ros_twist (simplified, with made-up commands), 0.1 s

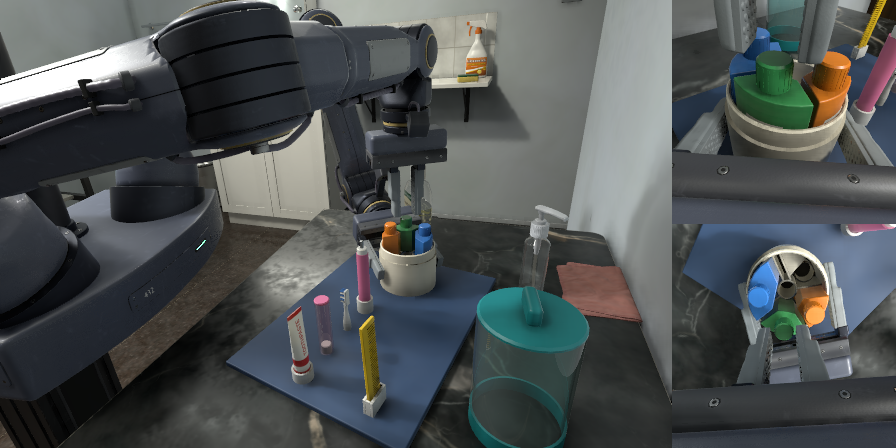R 509 123 128, 0 0 -100, -95 -30 0, 21. L 514 92 42, 42 -87 -26, -90 -43 0, 89. Base. Camera 526 -466 365, -20 89 -41, 98 18 -8

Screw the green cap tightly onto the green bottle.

right_twist: {linear: {x: 0.002, y: 0.007, z: 0.005}, angular: {x: -0.03, y: 0.01, z: 2.08}}
right_gripper: {position: 0.021}
left_twist: {linear: {x: 0.000, y: 0.000, z: 0.000}, angular: {x: 0.00, y: 0.00, z: 0.00}}
left_gripper: {position: 0.081}
cmd_vel: {linear: {x: 0.000, y: 0.000}, angular: {z: 0.00}}
